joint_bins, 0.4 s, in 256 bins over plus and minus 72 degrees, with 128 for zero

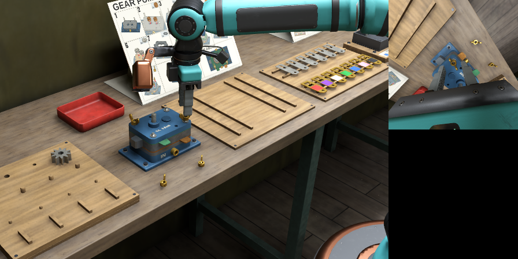R joints 19 3 94 0 83 -19, 654 -209 123, 0 0 -100, 1 100 0, 38. Camera 937 951 795, -22 -82 -53, -97 24 3

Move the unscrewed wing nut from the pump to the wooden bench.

128 128 130 128 126 128 79
